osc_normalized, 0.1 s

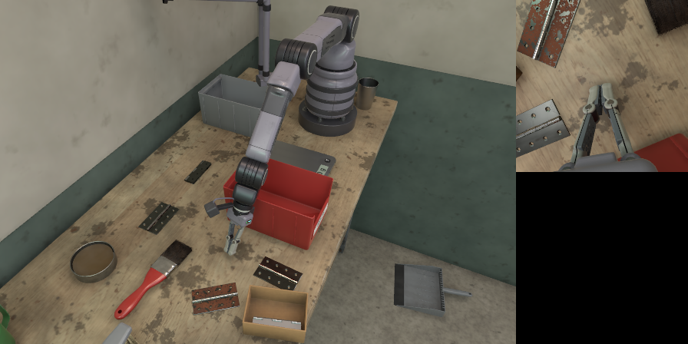R 457 -481 34, 20 -34 -92, -86 -51 1, 0. Camera 1002 -596 763, -71 24 -66, 32 95 0

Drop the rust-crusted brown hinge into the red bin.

[0.025, -0.023, 0.033, -0.069, -0.025, -0.140, 0.51]
